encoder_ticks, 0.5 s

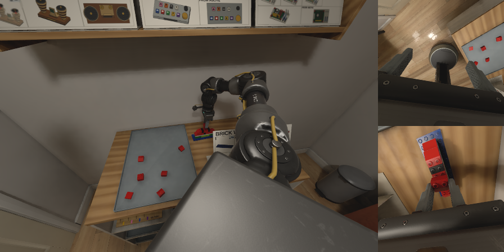R joints 97 78 -117 74 -71 7 43, 393 -685 113, 0 1 -100, 69 -72 0, 30. L joints 137 6 -134 67 -79 56 138, 585 185 484, 0 0 -100, 0 -100 0, 110. Torso joints 807. Base. Head -54 41. Camera 98 -70 690, 44 -61 -66, -81 -58 0
3154,2935,711,2892,1246,2131,2539,30,3603,2113,526,2808,1145,2689,3613,110,807,0,0,2048,1429,2518

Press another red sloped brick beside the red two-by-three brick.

3134,2973,699,2849,1273,2143,2409,0,3603,2113,526,2808,1145,2689,3613,110,807,0,0,2048,1430,2518
